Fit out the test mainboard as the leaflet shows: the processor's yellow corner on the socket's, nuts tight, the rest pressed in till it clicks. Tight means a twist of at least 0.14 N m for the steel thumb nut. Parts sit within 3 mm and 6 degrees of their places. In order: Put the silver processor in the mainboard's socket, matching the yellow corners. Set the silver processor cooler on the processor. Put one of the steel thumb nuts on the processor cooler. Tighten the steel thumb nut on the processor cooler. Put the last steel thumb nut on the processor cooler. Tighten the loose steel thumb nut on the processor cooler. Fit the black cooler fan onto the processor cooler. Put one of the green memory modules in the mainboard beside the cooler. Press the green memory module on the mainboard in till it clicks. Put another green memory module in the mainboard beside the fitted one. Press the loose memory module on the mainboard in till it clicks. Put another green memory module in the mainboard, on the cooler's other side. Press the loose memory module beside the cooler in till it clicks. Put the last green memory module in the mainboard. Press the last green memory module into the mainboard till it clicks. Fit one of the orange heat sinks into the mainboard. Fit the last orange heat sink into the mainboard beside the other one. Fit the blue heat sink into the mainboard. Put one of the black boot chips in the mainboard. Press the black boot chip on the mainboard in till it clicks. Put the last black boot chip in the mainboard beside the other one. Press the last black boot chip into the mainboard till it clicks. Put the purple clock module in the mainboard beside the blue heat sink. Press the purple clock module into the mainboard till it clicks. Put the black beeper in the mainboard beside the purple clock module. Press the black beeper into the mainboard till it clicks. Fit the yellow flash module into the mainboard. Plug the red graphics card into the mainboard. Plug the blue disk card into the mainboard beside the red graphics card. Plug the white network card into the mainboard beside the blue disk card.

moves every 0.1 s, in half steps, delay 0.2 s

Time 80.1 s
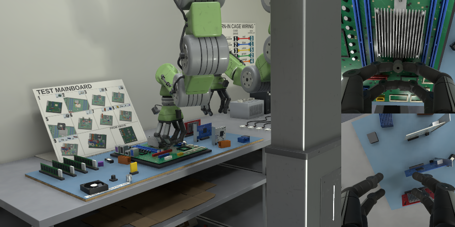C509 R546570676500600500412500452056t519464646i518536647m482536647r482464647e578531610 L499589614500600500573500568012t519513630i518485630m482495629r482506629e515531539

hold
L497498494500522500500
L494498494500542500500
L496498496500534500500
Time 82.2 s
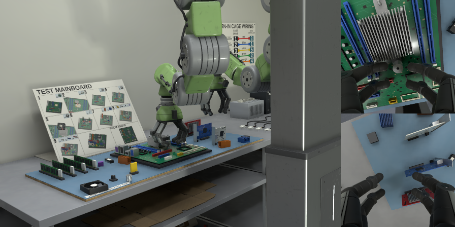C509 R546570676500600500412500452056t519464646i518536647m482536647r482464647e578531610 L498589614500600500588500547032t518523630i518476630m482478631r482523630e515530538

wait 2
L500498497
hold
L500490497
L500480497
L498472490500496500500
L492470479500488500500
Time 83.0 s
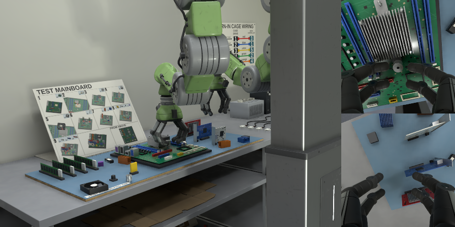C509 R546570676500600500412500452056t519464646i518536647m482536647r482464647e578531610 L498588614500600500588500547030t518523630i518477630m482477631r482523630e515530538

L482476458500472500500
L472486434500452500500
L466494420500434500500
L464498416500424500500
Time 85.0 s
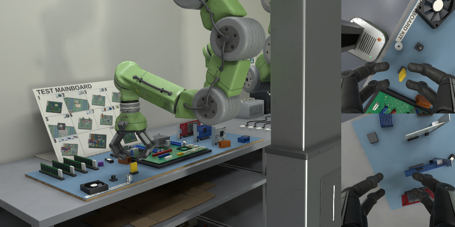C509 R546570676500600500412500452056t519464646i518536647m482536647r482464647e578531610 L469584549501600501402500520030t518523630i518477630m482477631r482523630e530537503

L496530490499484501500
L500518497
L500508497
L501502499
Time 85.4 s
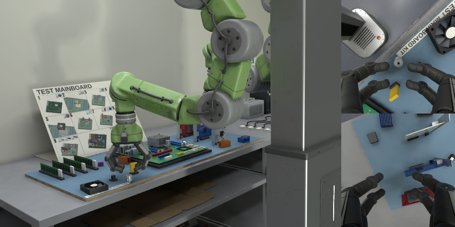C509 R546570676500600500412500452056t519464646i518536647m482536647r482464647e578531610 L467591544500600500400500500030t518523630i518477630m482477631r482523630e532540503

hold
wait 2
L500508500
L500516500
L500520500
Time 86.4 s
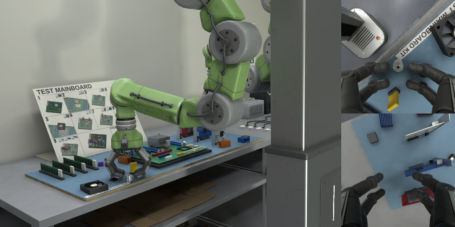C509 R546570676500600500412500452056t519464646i518536647m482536647r482464647e578531610 L467596544500600500400500500030t518523630i518477630m482477631r482523630e532541503

hold
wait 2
Lt500495500i500505500m500505500r500495500
hold
Li500505500m500505500r500495500
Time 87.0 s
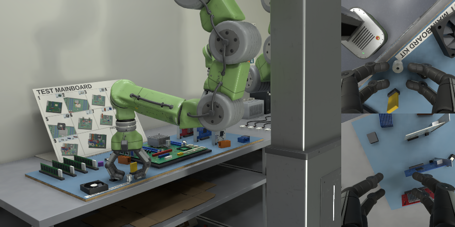C509 R546570676500600500412500452056t519464646i518536647m482536647r482464647e578531610 L467597544500600500400500500030t518523630i518477630m482477631r482523630e532541503

Lt500498500i500505500m500505500r500495500
Lt500498500i500505500m500505500r500495500
Lt500497500i500505500m500505500r500495500
Lt500497500i500505500m500505500r500495500
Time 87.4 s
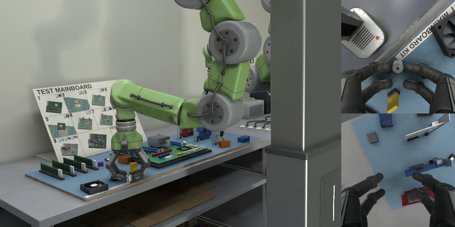C509 R546570676500600500412500452056t519464646i518536647m482536647r482464647e578531610 L467596544500600500400500500019t518518630i518483630m482483631r482516631e532541503

Lt500496500i500500501m500504500r500496500
Lt500499499i500504498m500503498r500497498
Lt500496497i500509494m500507495r500494495
Lt500495496i500514491m500510493r500491493
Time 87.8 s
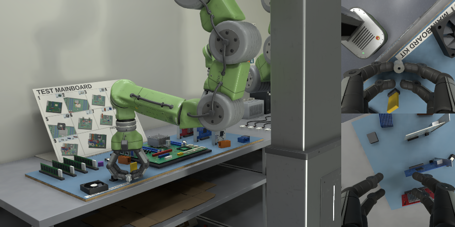C509 R546570676500600500412500452056t519464646i518536647m482536647r482464647e578531610 L467596544500600500400500500014t518515631i518485631m482489631r482511630e532541503

Lt500494496i500512493m500508495r500492495
Lt500492497i500513494m500507498r500493498
hold
L501496499
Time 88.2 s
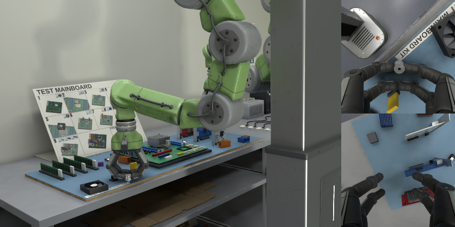C509 R546570676500600500412500452056t519464646i518536647m482536647r482464647e578531610 L467597544500600500400500500012t518515629i518487630m482494626r482507626e532541503

L501490499i500514492m500507496
L501476499500498500500
L500458500500496500500
L502438507500492500500
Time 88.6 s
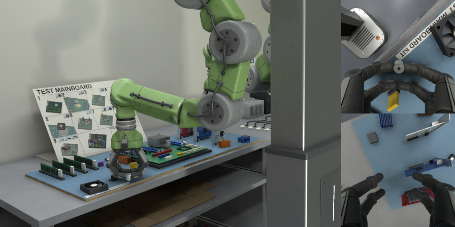C509 R546570676500600500412500452056t519464646i518536647m482536647r482464647e578531610 L467595544500600500400500500011t518515630i518487631m482494628r482506628e532541503

L502420516500488500500
L505428532500486500500
L505454552500486500500
L507478576499484499500
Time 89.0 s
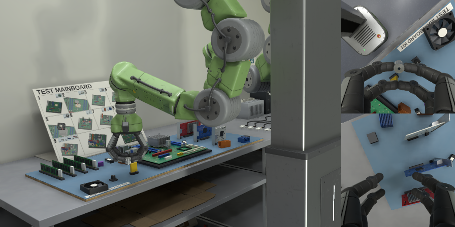C509 R546570676500600500412500452056t519464646i518536647m482536647r482464647e578531610 L467582546499600500400499493011t518515630i518487631m482494628r482506628e530538504

L509492600500478497500
L509498617501474499500
L511500624503472500500
L512498626503470500500
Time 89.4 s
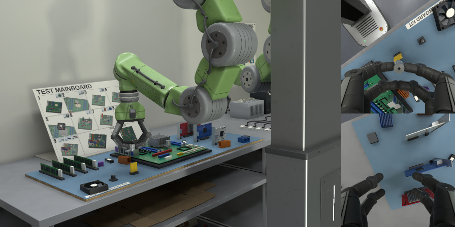C509 R546570676500600500412500452056t519464646i518536647m482536647r482464647e578531610 L469578564500600499402500480011t518515630i518487631m482494628r482506628e521537510

L514498624503468500500
L512496623503468500500
L511496624503470500500
L511498624503470500500
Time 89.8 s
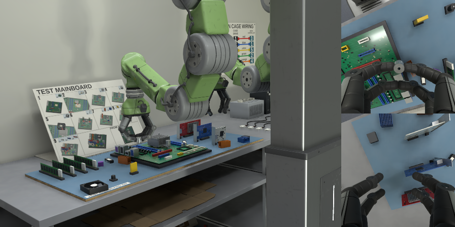C509 R546570676500600500412500452056t519464646i518536647m482536647r482464647e578531610 L471578590500600499409499459011t518515630i518487631m482494628r482506628e511538525

L510498626503472500500
L510498623503474500500
L510496620503476500500
L511504604503480500500
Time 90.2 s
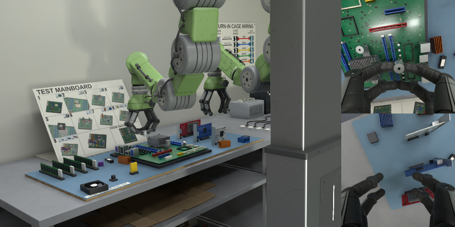C509 R546570676500600500412500452056t519464646i518536647m482536647r482464647e578531610 L473578616500600499419499442011t518515630i518487631m482494628r482506628e505534546

L509516583504484501500
L505528552504488501500
L502532524
L497530506504496498500
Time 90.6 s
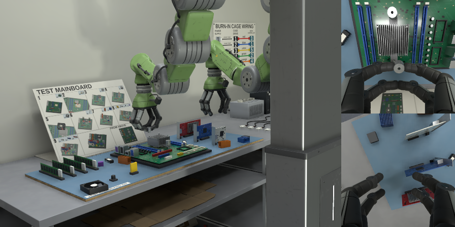C509 R546570676500600500412500452056t519464646i518536647m482536647r482464647e578531610 L475580637500600498427499431011t518515630i518487631m482494628r482506628e502524564

L497520497
L497508497
L500504497501500501500
L500500497
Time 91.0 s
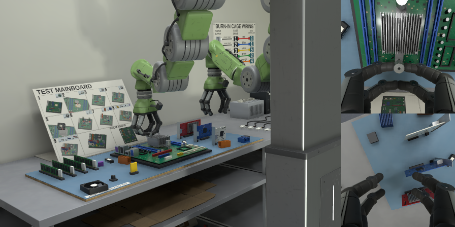C509 R546570676500600500412500452056t519464646i518536647m482536647r482464647e578531610 L475585639501600499429500429011t518515630i518487631m482494628r482506628e501523566

hold
hold
hold
L500500494
L503502494499502499500
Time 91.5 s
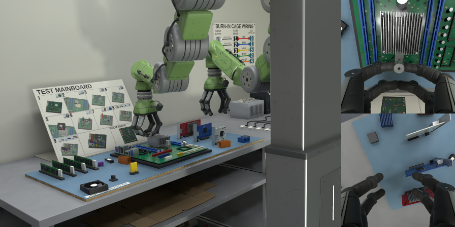C509 R546570676500600500412500452056t519464646i518536647m482536647r482464647e578531610 L475586639500600500429500429011t518515630i518487631m482494628r482506628e501523566

L503502494
hold
L500504497t501493498i500514491r500493496
L500506497
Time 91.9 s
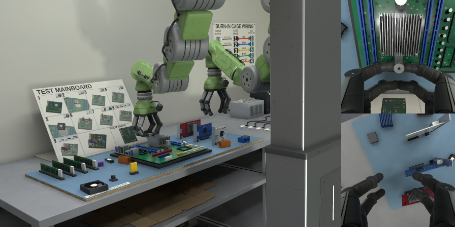C509 R546570676500600500412500452056t519464646i518536647m482536647r482464647e578531610 L475587638501600499429500430011t518515630i518487631m482494628r482506628e501523566

L500508497
L500504497
L501502496
Lm500506496r500494496
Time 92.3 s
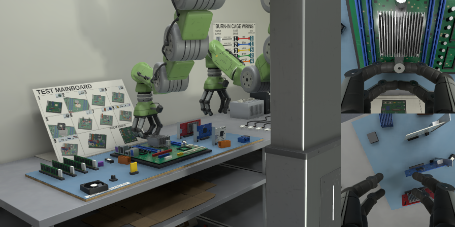C509 R546570676500600500412500452056t519464646i518536647m482536647r482464647e578531610 L475588639500600499429500430012t519515631i518487631m482494628r482506628e501523566

hold
L500498497
Lt499494497i500513492m500505497r500494497
L500500497
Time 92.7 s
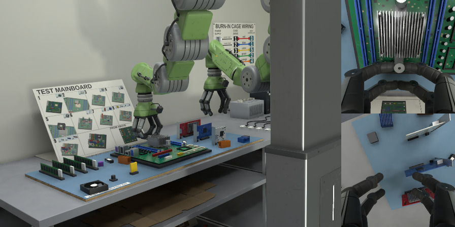C509 R546570676500600500412500452056t519464646i518536647m482536647r482464647e578531610 L475588638500600499429500430011t519515631i518487631m482494628r482506628e501523566

L500502497
L500504497
hold
hold
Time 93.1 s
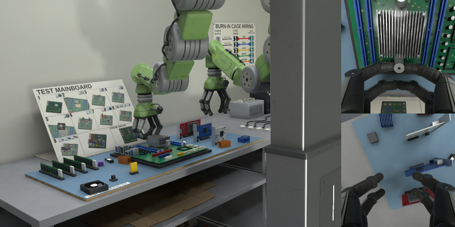C509 R546570676500600500412500452056t519464646i518536647m482536647r482464647e578531610 L475589639500600499429500430011t518515631i518488631m482494628r482506628e501523566

Lt500493497i500514491m500506496r500493496
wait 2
Lt500496498i500507496m500503498r500497498
Lt501500500i500501500m500501500r500499500
Lt500501500i500499500m500499500r500501500
Lt500502500i500499500m500498500r500502500
Lt500502500i500498500m500498500r500503500
Lt500503500i500497500m500497500r500503500
Lt500505500i500493500m500490501r500510501
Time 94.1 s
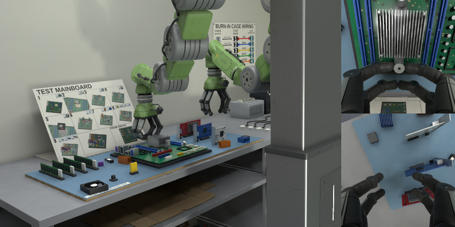C509 R546570676500600500412500452056t519464646i518536647m482536647r482464647e578531610 L475589639501600499429500430015t518517630i518486631m482492628r482508628e501523566

Lt500503500i500495499m500490501
Lt500501500i500497500m500492502r500508502
Lt500499500m500496501
Lm500498501
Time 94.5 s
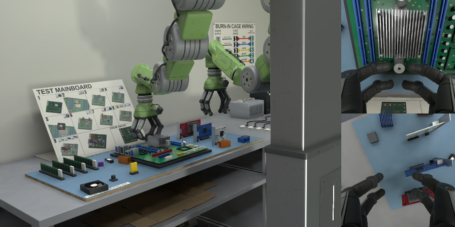C509 R546570676500600500412500452056t519464646i518536647m482536647r482464647e578531610 L475589639500600499429500430025t518521630i518480630m482484629r482516629e501523566

hold
L500498494r500501500
L500496494501500501500m500499500
hold
L501498496
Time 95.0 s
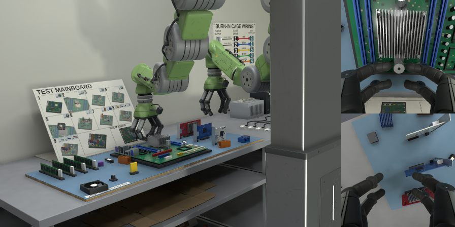C509 R546570676500600500412500452056t519464646i518536647m482536647r482464647e578531610 L475589638500600499429500430024t518520630i518480631m482481630r482519630e501523566

L506498494
L513498493
L511498508
L502500535
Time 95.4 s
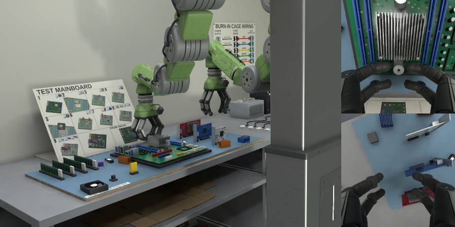C509 R546570676500600500412500452056t519464646i518536647m482536647r482464647e578531610 L476589638500600499429500430024t518520630i518480631m482480630r482520630e502524565

L484498534
L466496498503500500500t500495499
L469498457
L497498434
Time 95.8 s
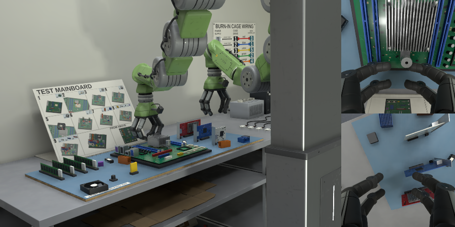C509 R546570676500600500412500452056t519464646i518536647m482536647r482464647e578531610 L475589643500600499429500430026t518522631i518480631m482480630r482520630e501519570

L526498453
L545502493t500501500i500506497
L533498537i500508497
L507500559499500499500i500504498
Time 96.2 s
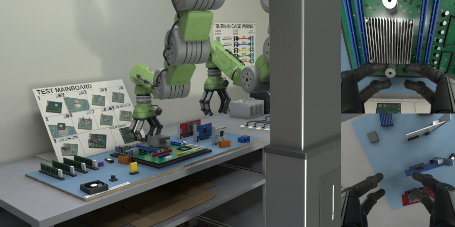C509 R546570676500600500412500452056t519464646i518536647m482536647r482464647e578531610 L475589634500600501429500430026t518519631i518477632m482480630r482520630e502528561

L478500540i500501500
L458494501t500494498i500499500
L468498458t500493498i500499501
L494498434t500498499
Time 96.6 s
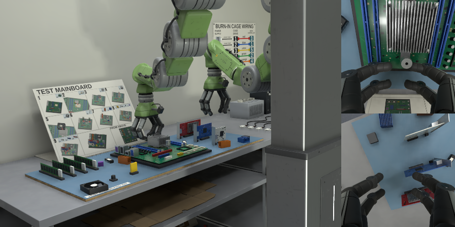C509 R546570676500600500412500452056t519464646i518536647m482536647r482464647e578531610 L475589642500600500429500430025t518523632i518482630m482480630r482520630e501520570

L526498453
L545502491t500501500
L535498536i500508497
L508500561
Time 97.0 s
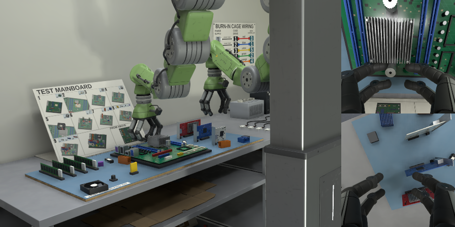C509 R547570676500600500412500452056t519464646i518536647m482536647r482464647e578531610 L475589634500600500429500429026t518519630i518477632m482480630r482520630e502527561

L477500541i500501499
L458496501i500499500
L468500458t500493498
L496498435t500498500
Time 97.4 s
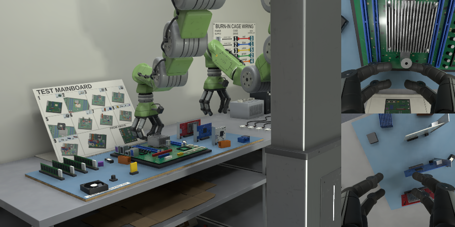C509 R546570676500600500412500452056t519464646i518536647m482536647r482464647e578531610 L475589642500600500429500430025t518522631i518482630m482480630r482520630e501520570

L526496453
L547502492t500501500
L535498536i500508498
L507500559i500504499
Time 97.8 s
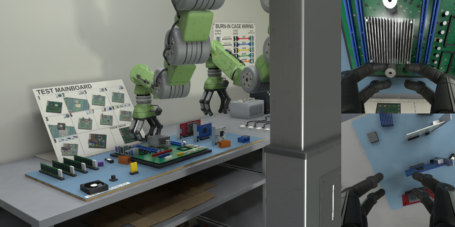C509 R547570676500600500412500452056t519464646i518536647m482536647r482464647e578531610 L475589634500600500429500429026t518519631i518477631m482480630r482520630e502527561

L477498541i500501500
L456494502i500499500
L470498460t500494498
L496498435t500498499
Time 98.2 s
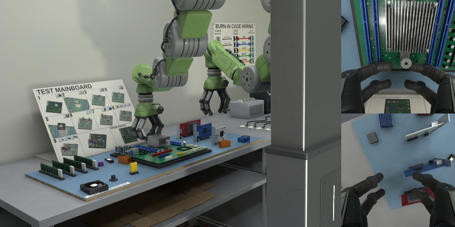C509 R546570676500600500412500452056t519464646i518536647m482536647r482464647e578531610 L475589642500600500429500430024t518522631i518482630m482480630r482520630e501520570

L526496453
L545502491t500501500
L535500536i500508498
L508500561i500504499
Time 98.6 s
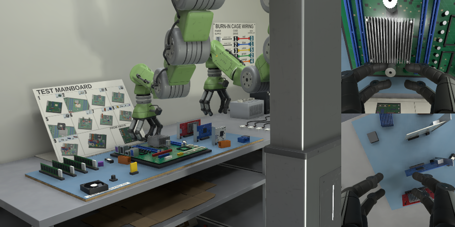C509 R547570676500600500412500452056t519464646i518536647m482536647r482464647e578531610 L475589634500600500429500430026t518519630i518477631m482480630r482520630e502527561

L477498541i500501500
L458494501t500494499i500499500
L468498458t500493498
L496498435t500498499
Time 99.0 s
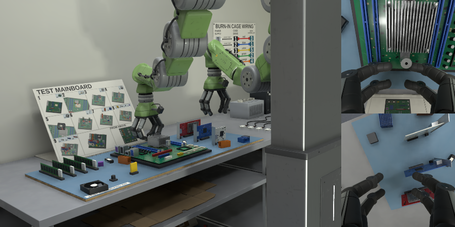C509 R546570676500600500412500452056t519464646i518536647m482536647r482464647e578531610 L475589642500600500429500430025t518522631i518482630m482480630r482520630e501520570

L526496453t500501500
L545502493t500501500
L533498537i500508497
L507500559i500504499
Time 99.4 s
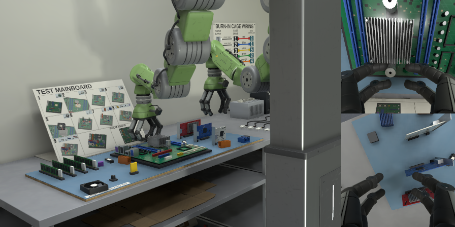C509 R547570676500600500412500452056t519464646i518536647m482536647r482464647e578531610 L475589634500600500429500429027t518520630i518477631m482480630r482520630e502527561

L477500541i500501500
L459496502i500499501
L470498460t500494498
L496496435t500498500
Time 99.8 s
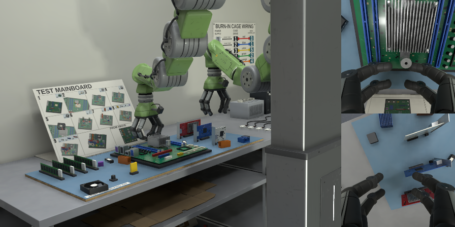C509 R546570676500600500412500452056t519464646i518536647m482536647r482464647e578531610 L475589642500600500429500430024t518522631i518482630m482480630r482520630e501519570

L527496451t500500501
L545502491t500501500
L533498537i500508497
L508500561
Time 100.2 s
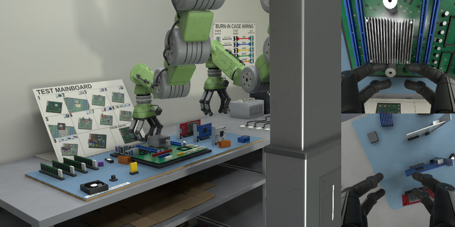C509 R547570676500600500412500452056t519464646i518536647m482536647r482464647e578531610 L475589634500600500429500430026t518519631i518477632m482480630r482520630e502527561

L478500543i500501499
L458496501t500494498i500499500
L468498458t500493498
L496496435t500498500i500499501
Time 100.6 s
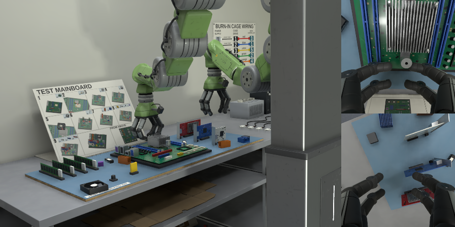C509 R546570676500600500412500452056t519464646i518536647m482536647r482464647e578531610 L475589642500600500429500430025t518522631i518482630m482480630r482520630e501519570

L527496451
L547502492t500501500i500506498
L535500536t500501500i500508497
L507502559i500504498
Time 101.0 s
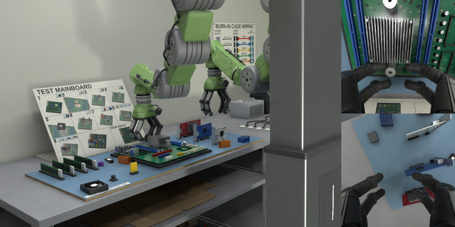C509 R546570676500600500412500452056t519464646i518536647m482536647r482464647e578531610 L475589634500600500429500429026t518519630i518477632m482480630r482520630e502527561

L477500541i500501499
L458494504i500499500
L470498460t500494498i500498501
L496498435t500498499
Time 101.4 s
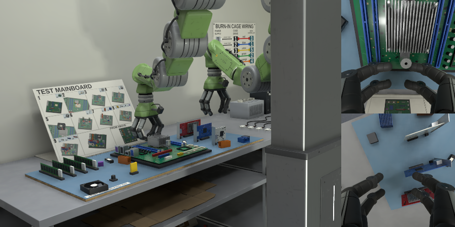C509 R546570676500600500412500452056t519464646i518536647m482536647r482464647e578531610 L475589642500600500429500430024t518522631i518482630m482480630r482520630e501520570

L522496451
L531500488t500501500i500506498
L522498518i500509497
L510500518
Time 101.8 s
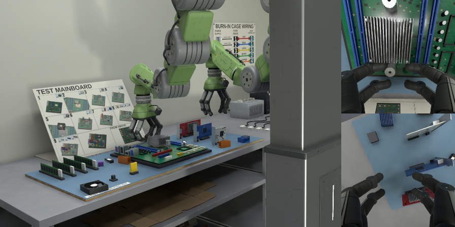C509 R547570676500600500412500452056t519464646i518536647m482536647r482464647e578531610 L475589634500600500429500430027t518519630i518475632m482480630r482520630e502527561

Li500501500
hold
L501498496
Li500499500
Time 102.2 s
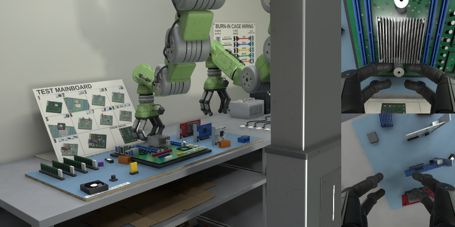C509 R546570676500600500412500452056t519464646i518536647m482536647r482464647e578531610 L476589637500600500429500430022t518520630i518482630m482480630r482520630e502525564

hold
L501496496
L501498496
hold
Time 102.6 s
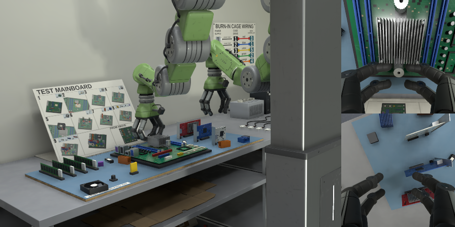C509 R546570676500600500412500452056t519464646i518536647m482536647r482464647e578531610 L477589637500600500429500430023t518520630i518481630m482480630r482520630e503525564

hold
hold
L501496499
L504496504
L499498527
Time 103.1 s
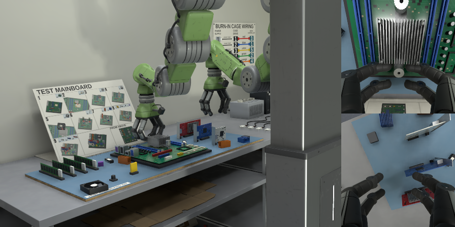C509 R546570676500600500412500452056t519464646i518536647m482536647r482464647e578531610 L477589637500600500429500430023t518520630i518481630m482480630r482520630e503526564

L491500544
L474496519
L464496477t500495499
L482500441t500497499
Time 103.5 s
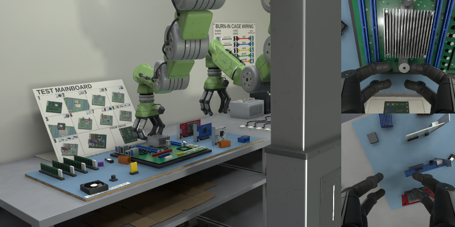C509 R546570675500600500412500452056t519464646i518536647m482536647r482464647e578531610 L476589641500600499429499430028t518524632i518481630m482480630r482520630e501520569

L511498439t500499500
L539502471i500503499
L544502515i500509497
L521498550i500506498
